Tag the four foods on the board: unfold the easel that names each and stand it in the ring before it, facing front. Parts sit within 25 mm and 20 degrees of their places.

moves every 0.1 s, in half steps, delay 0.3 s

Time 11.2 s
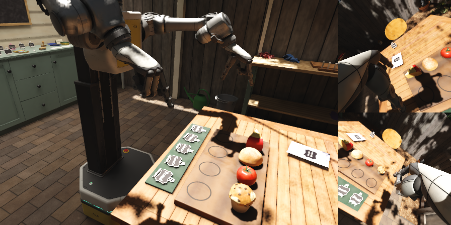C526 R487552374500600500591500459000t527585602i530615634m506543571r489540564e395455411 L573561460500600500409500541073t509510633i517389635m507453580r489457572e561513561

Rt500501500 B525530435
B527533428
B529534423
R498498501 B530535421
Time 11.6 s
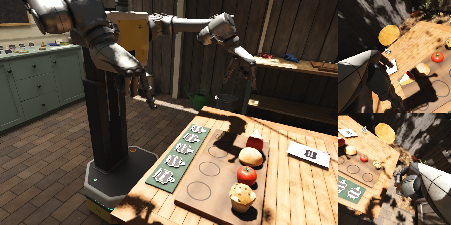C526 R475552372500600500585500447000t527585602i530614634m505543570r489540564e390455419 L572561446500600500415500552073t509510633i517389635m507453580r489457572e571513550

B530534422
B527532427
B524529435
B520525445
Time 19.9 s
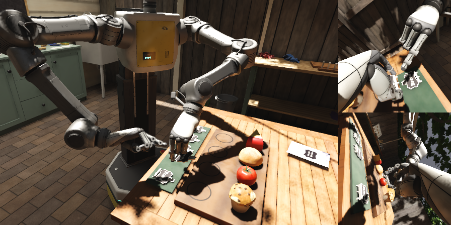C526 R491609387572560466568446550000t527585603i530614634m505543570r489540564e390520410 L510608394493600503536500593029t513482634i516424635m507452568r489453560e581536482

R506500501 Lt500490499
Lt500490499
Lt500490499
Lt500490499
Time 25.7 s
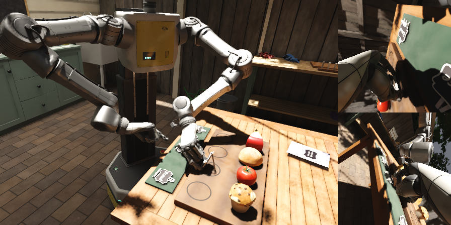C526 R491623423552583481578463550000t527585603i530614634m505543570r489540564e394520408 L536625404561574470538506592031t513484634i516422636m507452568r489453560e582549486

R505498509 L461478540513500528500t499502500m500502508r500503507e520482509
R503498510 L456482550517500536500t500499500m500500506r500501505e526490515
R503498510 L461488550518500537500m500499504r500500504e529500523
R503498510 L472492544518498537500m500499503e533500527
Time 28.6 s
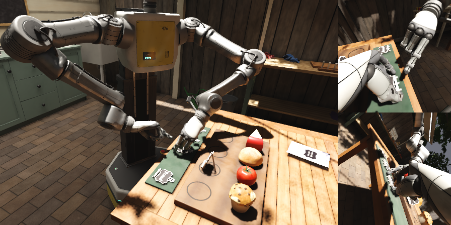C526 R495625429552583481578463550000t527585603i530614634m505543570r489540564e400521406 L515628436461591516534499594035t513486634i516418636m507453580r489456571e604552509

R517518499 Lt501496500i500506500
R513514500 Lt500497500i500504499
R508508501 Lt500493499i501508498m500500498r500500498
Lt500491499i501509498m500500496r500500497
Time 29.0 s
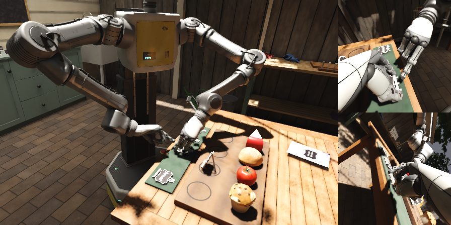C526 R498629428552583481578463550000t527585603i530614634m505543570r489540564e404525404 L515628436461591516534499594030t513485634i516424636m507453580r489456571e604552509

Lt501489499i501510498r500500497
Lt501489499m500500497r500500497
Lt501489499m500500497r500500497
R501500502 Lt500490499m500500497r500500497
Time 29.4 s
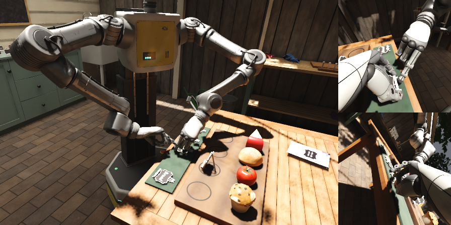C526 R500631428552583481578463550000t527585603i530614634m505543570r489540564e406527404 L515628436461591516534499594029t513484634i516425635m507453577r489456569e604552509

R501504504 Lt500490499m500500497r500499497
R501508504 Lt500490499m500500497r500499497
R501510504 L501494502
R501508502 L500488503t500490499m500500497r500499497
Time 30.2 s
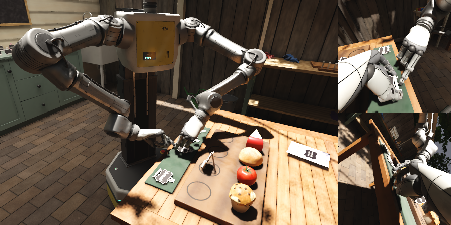C526 R500633428552583481578463549000t527585603i530614634m505543570r489540564e407529404 L515627436461591516534499594029t513484634i516426635m507453570r489455561e604551509

R510498500 L500474503t500490499
R513498497 L501472502t500490499
R515498496 L503474503t500490499
R515496496 L501476504t500490499
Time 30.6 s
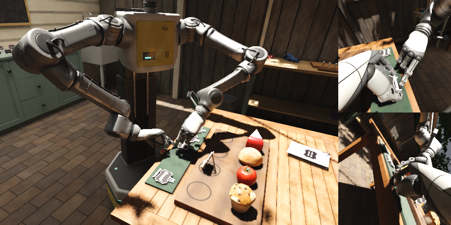C526 R501633428552583481578463550000t527585603i530614634m505543570r489540564e407529404 L515622436461591515534499594030t513484634i516426635m507452568r489453560e605548509

R509490498 L500478503t500490499
R503484500 L500480503t500490499
R494480502e503478497 L505480506496500493500t500490499
R487478506e497478500 L516480513493500485500t500490499
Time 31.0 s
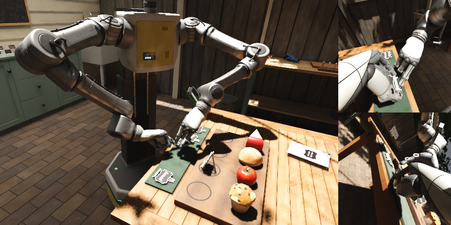C526 R504633427552583481578463550000t527585603i530614634m505543570r489540564e409529403 L515617436461591515534499594030t513484634i516426635m507452567r489453560e606544509

R479468512e484472503 L532480520488502476500t500490499
R474464519e475470505 L544484528486502467500t500490499
R486468530e490476500 L550490532485502463500t500490499
R499480540e515488496 L554494531483502464500t500490499
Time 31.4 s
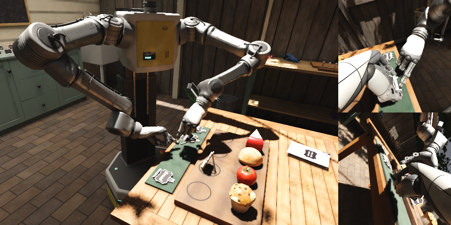C526 R502630427552583481578463550000t527585603i530614634m505543570r489540564e409525403 L517614437465593513534499594030t513484634i516426635m507452567r489453560e608542509

R513492547e534500490 L558500532483502464500t500490499
R519496552e544504487 L558500532484500462500t500490499
R519498554500498503500e548506489 L557500534484500462500t500490499
R519496554e552506491 L554500533485502463500t500490499
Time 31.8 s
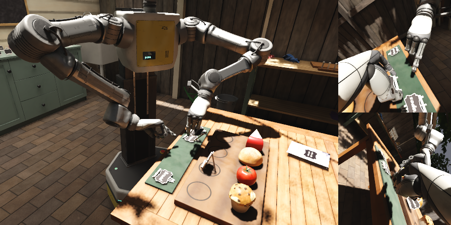C526 R499624433552583480578463549000t527585603i530614634m505543570r489540564e407520403 L529612443492600501535502593030t513484634i516426635m507452567r489453560e611539515

R519498554500498500500e553512492 L557502534485502463500t500490499
R519498554e557514494 L555502532485502463500t500490499
R519498554e554518497 L557508534482500463500t500490499
R521496553e556518498 L555514532482500463500t500490499
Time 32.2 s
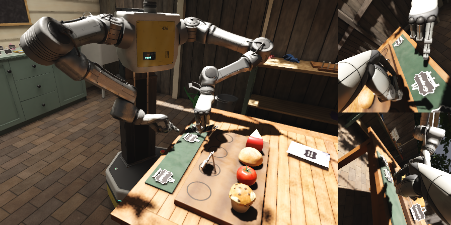C526 R504623444551584481578463550000t527585603i530614634m505543570r489540564e417521401 L542612449517598490537503593030t513484634i516426635m507452567r489453560e615539521

R519500554500498500500e554522499 L554532531485500463500t500490499
R519498554e551520499 L550544529485502463500t500490499
R519498552 L536546522486502467500t500490499
R519498552 L521542516487500472500t500490499e487540497
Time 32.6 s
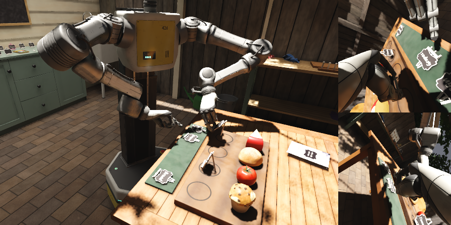C526 R508624454552583481578463550000t527585603i530614634m505543570r489540564e428525400 L554614454542588478538505592030t513484634i516426635m507452567r489453560e617541527

R517498551500498500500 L508530506493500482500t500490499e487528490
R516498547 L500520503498500491500t500490499e492518494
R512498537 L498510501t500490499e496510498
R508498525 L498504501t499490499e499504498
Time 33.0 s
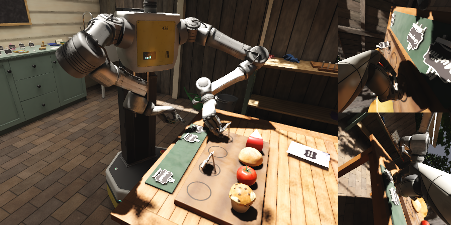C526 R512623465552584481578463551000t527585603i530614634m505543570r489540564e439529401 L562623458559575470540505592030t513484634i516426635m507452567r489453560e616550531

R503498513 L498500501t499490499e499500498
Lt499490499e499500498
Lt499490499
Lt499490499
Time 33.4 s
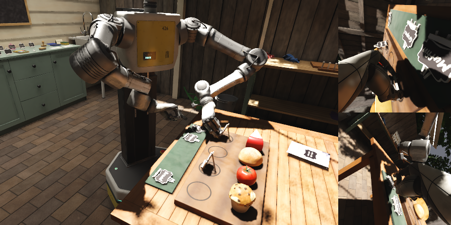C526 R514623471552584482577463552000t527585603i530614634m505543570r489540564e446533402 L562625458561574470540504592030t513484634i516426635m507452567r489453560e615553530

Lt499490499
Lt499490498
Lt499490498
R497500500 L497498500t499490499
Lt499490499
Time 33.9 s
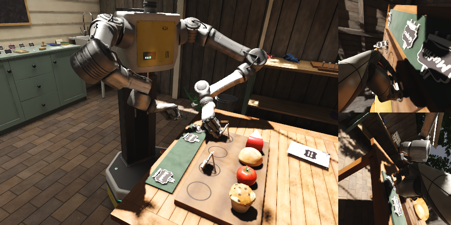C526 R514623472552584482577463552000t527585603i530614634m505543570r489540564e447534402 L562625458561574470540504592030t513484634i516426635m507452567r489453560e614553530

Lt499490499
Lt499490499
Lt499490499
Lt500495499i501505499
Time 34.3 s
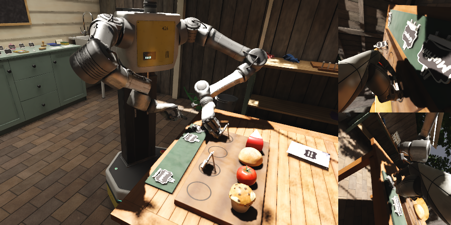C526 R514623471552584482577463552000t527585603i530614634m505543570r489540564e447534402 L562625458561574470540504592030t513484634i516426635m507452567r489453560e614553530

L497500503t500500499i500501500
Lt500501500i500499500
L497500503
Lt500500501i500499500
Lt500501500i500499500
L494494505501500504500t499504500i500495500m500500501
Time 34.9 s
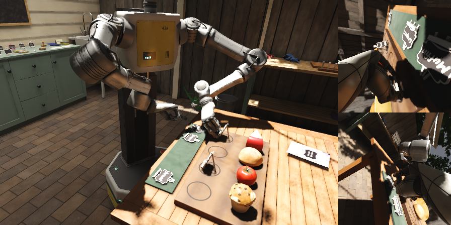C526 R514623471552584482577463552000t527585603i530614634m505543570r489540564e446534402 L562625458561574470540504592032t513486633i516425636m507452567r489453560e614553530

L485486510505500512500t499507500i500488500m500501506r500502505
L470480520509498521500t499505500i500488500m500502508r500501505
L455480530511498529500t500502500m500502508r500501506e506486508
L447484536514498535500t500499500m500500506r500501505
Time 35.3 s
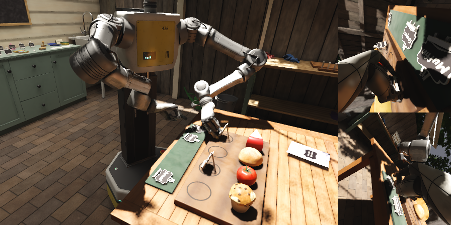C526 R514623471552584482577463552000t527585603i530614634m505543570r489540564e446534402 L561625458560574470540504592033t512487634i516423636m507452567r489453560e614553530

R498498501500498500500 L453488534516498538500t500498500m500499504r500501505
L463494531518496540500t500497500r500501504
L474494525516496538500t500497500m500500502
L478496524516498538500
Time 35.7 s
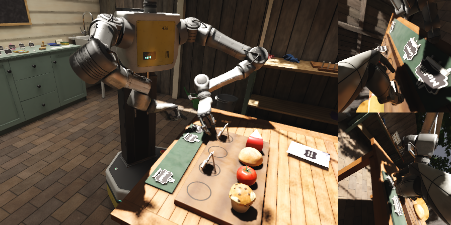C526 R514623471552583482577463552000t527585603i530614634m505543570r489540564e446534402 L553622464545586477538505592044t512492634i516411636m507454577r489455567e616551532

R498498501 L479496522516498538500e517470530
L479496522516498538500e514474530
L478496521516498538500e511480529
L479498522516498538500e510484531
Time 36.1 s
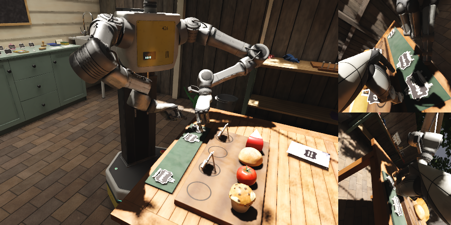C526 R514623471552584482577463552000t527585603i530614634m505543570r489540564e446533402 L545622469520597489535504594041t512489634i516411636m507453580r489456571e619548538

L481500521516498538500
R498498501502500499500 L483504520516498538500
L483512520516498538500
L487516516515496534500
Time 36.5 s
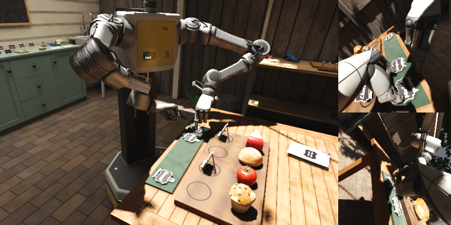C526 R514623471552584482577463552000t527585603i530614634m505543570r489540564e446533402 L541621474497600499533502594041t512488634i516411636m507453580r489456571e621543544

L492514509512498527500
L495508504507498518500
hold
L498500501
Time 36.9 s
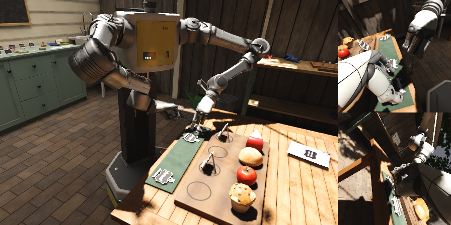C526 R514623471552583483577462552000t527585603i530614634m505543570r489540564e446533402 L536623478470595510531499595041t512488634i516411636m507453580r489456571e622543549

hold
hold
hold
R501500502 L496510501500502500500t500501500i500501500
R501502502 L493520501500504500500t500497500i500505500
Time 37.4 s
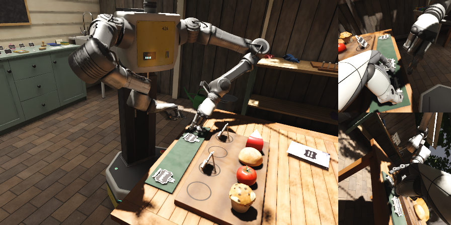C526 R514623471552583483577462552000t527585603i530614634m505543570r489540564e446533402 L535625479460591514530499595041t512488634i516411636m507453580r489456571e622543550

R503504500 L496520501
R504506499 L500512500i500505500
R506508498 Lt500498500i500505500
R507510499497500500500 Lt500498500i500506500
R510514500 Li500506500
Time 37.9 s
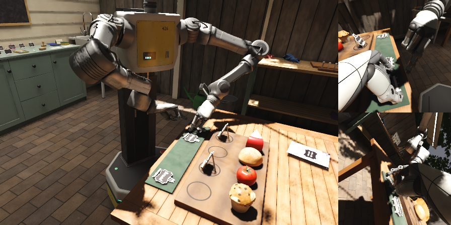C526 R514624472552583483577462552000t527585603i530614634m505543570r489540564e446534402 L534627479460590515532498595038t512487634i516414636m507453580r489456571e622545549

R514520498 Lt500497500i500506500
R516522497 Lt500496500i500506500
R514520498 Lt501496500i500506500
R511514501 Lt500498500i501504499
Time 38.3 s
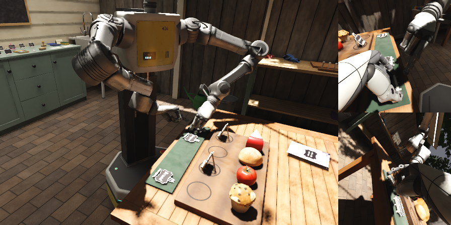C526 R516626471552583482577463553000t527585603i530614634m505543570r489540564e448535403 L535628479460591515532498595032t513485634i516421636m507453580r489456571e622545549

R508508501 Lt500493499i501508498m500500498r500500498
R503504500 Lt500491499i501509498m500500496r500500497
Lt501491499r500500497
Lt501490499i501509498m500500496r500500497
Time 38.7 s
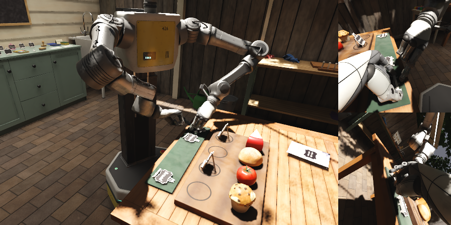C526 R520630470552583482577463552000t527585603i530614634m505543570r489540564e450539404 L535628479460591515532499595030t513485634i516424636m507453580r489456571e622545549

Lt501490499m500500497r500500497
Lt501490499m500500497r500500497
Lt501490499m500500497r500499497
R498502501
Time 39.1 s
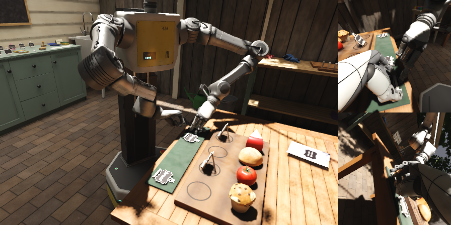C526 R520631470552583482577463552000t527585603i530614634m505543570r489540564e451539404 L535628479460591515532498595029t513484634i516425635m507453576r489456568e622545549

R498506501 Lt501490499m500500497r500499497
R498508501 L497494500
R498508501 L497488500t501490499m500499497r500499497
L498482501
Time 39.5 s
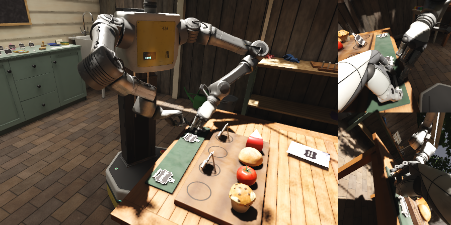C526 R520631470552583482577463552000t527585603i530614634m505543570r489540564e451539404 L535628479460591515532498595029t513484634i516425635m507453572r489455564e622545549

R500500500 L498478501
R502498499 L498476501
R504500499 L497476503
R507500496 L497474503
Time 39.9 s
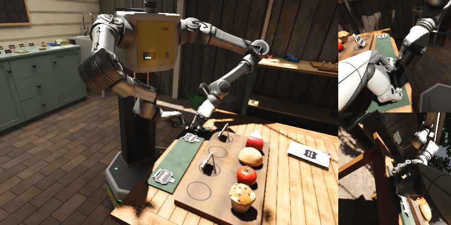C526 R520633470552583482577463552000t527585603i530614634m505543570r489540564e450541404 L535626479460591515532499595029t513484634i516425635m507452569r489454561e622544549

R510498497 L498474501
R512496495 L498474501
R513496497 L498476501
R509492498 L498478501
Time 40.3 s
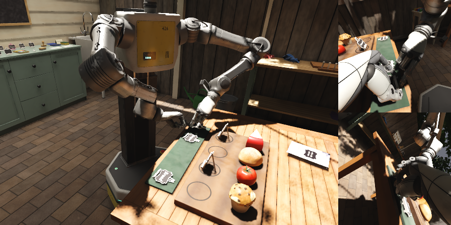C526 R521633470552583482577463552000t527585603i530614634m505543570r489540564e451540404 L535622479460591515532499595029t513484634i516425635m507452569r489454560e623540549

R502486499 L497480500
R493480501 L495476488499500496500e501476479
R483478501i501504497 L493468472495500491500e499470464
R472470500i501504497 L489448449492502484500e494460443
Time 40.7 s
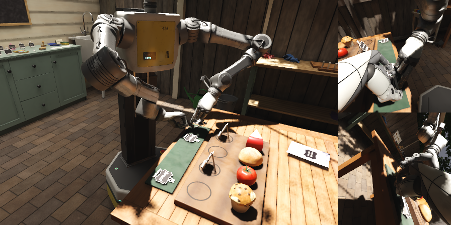C526 R524632469552583482577463552000t527585603i530614634m505543570r489540564e453539405 L535617479460591515532499595029t513484634i516425635m507452569r489454560e623537549

R464464494i501504498 L486430426491502479500e486442418
R459468479 L482422413491502476500e479430403
R461480462502502499500 L481426409491500476500
R463492450 L483448408491500476500
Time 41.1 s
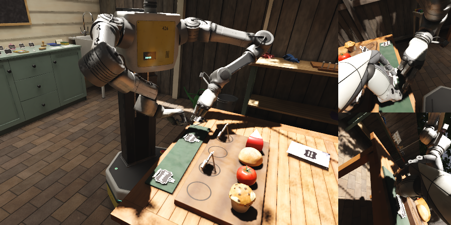C526 R521628469552583482577463552000t527585603i531615634m505543570r489540564e451535403 L534611473466593512532500595029t513484634i516425635m507452569r489454560e623531543

R466496443500504500500 L483468408488502476500
R464498441 L483488408488502476500
R467498442 L484496409489500478500
R467500442500502500500 L486498408489500478500e448486418
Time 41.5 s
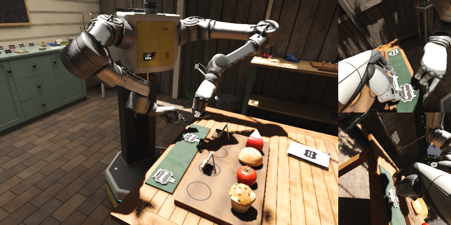C526 R514623462553583482577462552000t527585603i531615634m505543570r489540564e439529401 L532597455481598506533500595029t513484634i516425635m507452569r489454560e618518524

R467500442500504500500 L486498408488502476500
R466498443 L486498408488502476500
R466498443500504500500 L484502409488502476500
R468498443 L484500409488500476500
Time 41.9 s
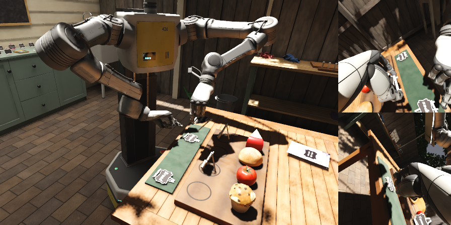C526 R507623450552583481578463550000t527585603i531615634m505543570r489540564e425524401 L529596435497600500534501594029t513484634i516425635m507452569r489454560e608514506

R470498442 L486500411488500476500e431498435
R468498443500502500500 L487500409486502477500e430500441
R467498444500504500500 L487502409486502477500
R468498443 L487508409488502476500
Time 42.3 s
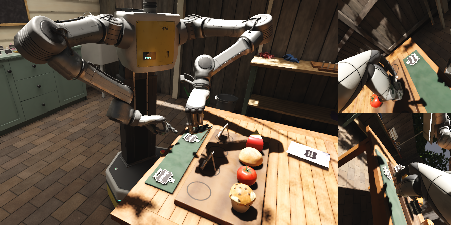C526 R500623438552583480579462548000t527585603i531615634m505543570r489540564e410520403 L527596415514599493535502594029t513484634i516425635m507452569r489454560e596512492

R468498443497504500500 L487514409488502476500
R468498443 L488530411488502476500
R468498443500504500500 L490548420486500477500e417556457
R468498443 L493568441486502477500
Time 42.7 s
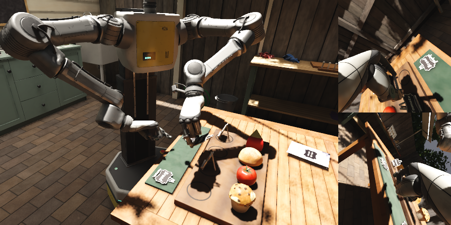C526 R493623425551583480580462547000t527585603i531615634m505543570r489540564e398519407 L524596396529594485537503593029t513484634i516425635m507452569r489454560e581512480

R468498443 L493578464488502476500
R470498445499502498500 L497584487488502476500
R470498445499504498500 L497578500488502479500e455574493
R470496445e494498505 L499566506489502481500e461560496
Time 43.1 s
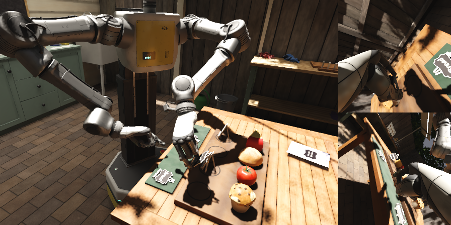C526 R486623413551583478581463545000t527585603i531615634m505543570r489540564e389519410 L522604379544587478538504593029t513484634i516425635m507452569r489454560e565521472

R468496443500504500500e493502504 L499550506492502484500e467552498
R468498446e493506504 L499534506495500488500
R471498449e493508504 L501520504
R478498461499502498500e502506499 L500510503
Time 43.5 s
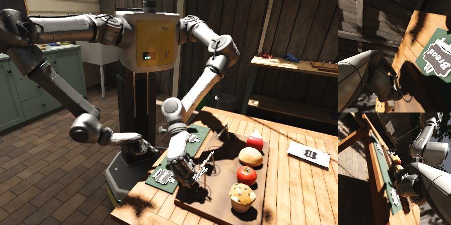C526 R480623401551583477581462544000t527585603i531615634m505543570r489540564e387518412 L522620376557578472539504592029t513484634i516425635m507452569r489454560e556534470

R488498476e503504497 L501504502
R495496491e507504496 L501500502
L501500504
hold
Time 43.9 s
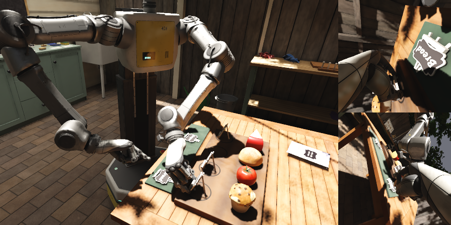C526 R474623390551583477582462543000t527585603i531614634m505543570r489540564e385518413 L522625376561574471540504592029t513484634i516425635m507452569r489454560e553540470

R501496502
hold
hold
L501498504
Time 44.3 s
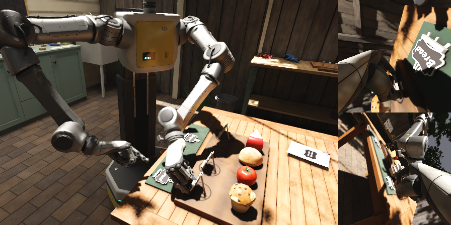C526 R473623388551583477582462542000t527585603i531615634m505543570r489540564e385518413 L522625376561574471540504592029t513484634i516425635m507452569r489454560e553540470

R503498503
hold
hold
hold
R500498503 Lt500495499i500504499
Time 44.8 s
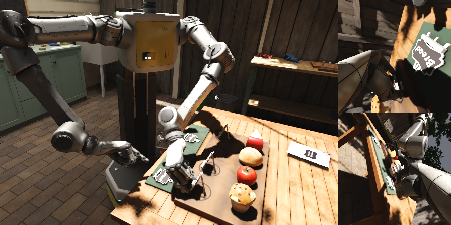C526 R473623388551583476582462542000t527585603i531614634m505543570r489540564e385518412 L522625377561574471540504592029t513484634i516425635m507452569r489454560e553540470

Lt500499500i500501500
L498496504t500501500i500499500
Lt500501500
Lt500501500i500499500
L500496503t500501500i500499500
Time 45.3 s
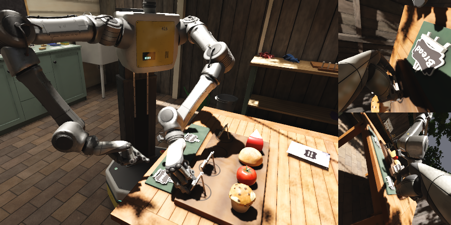C526 R473623388551583476582462542000t527585603i531615634m505543570r489540564e385518412 L522625377561574471540504592031t513485634i516424636m507452569r489454560e553540470

R500498503500500503500 L494486508504502507500t499505500i500495500m500500501r500500501
L480476514506502516500t499507500i500489500m500501506r500502505
L464464525512500527500t499505500i500489500m500501508r500503507
L449462532517500533500t500501500m500501508r500502507
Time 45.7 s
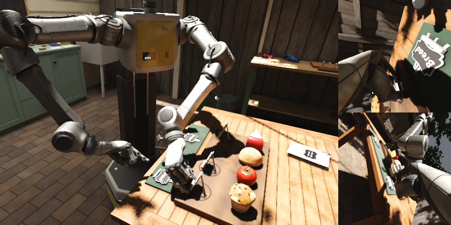C526 R473623388551583476582462542000t527585603i531614634m505543570r489540564e385518412 L522625377561574471540504592032t513486634i516423636m507452569r489454560e553540470

L449470532519502536500t500498500m499500505r500500505e520472502
L458484527518502537500m499500503r500500504e518482503
L471494521518502537500t500497500
R503498503 L477496519519502539500m500500501
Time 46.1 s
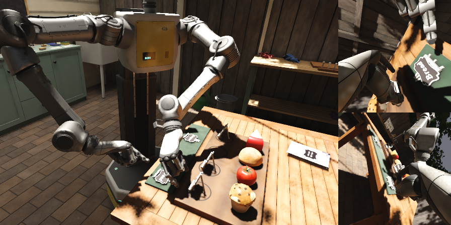C526 R473623388550583477583463542000t527585603i531615634m505543570r489540564e385518412 L514620381547585476540504592043t512492634i516412636m507453576r489457567e558534470

L481496518519500539500
L481494518518500537500
L481496518518502537500
L481498518518502537500
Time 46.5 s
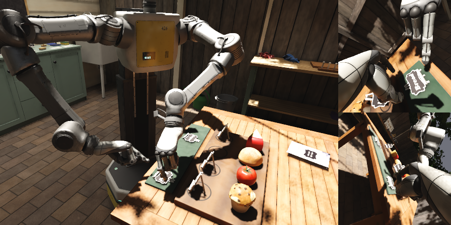C526 R473623388550583476583463542000t527585603i531615634m505543570r489540564e385518412 L506618386520597489540502592040t512488634i516411636m506453580r489457571e563532472

L480502517518502537500
L481508518519500536500
L484518516519500536500
L487526513518500537500e489526499
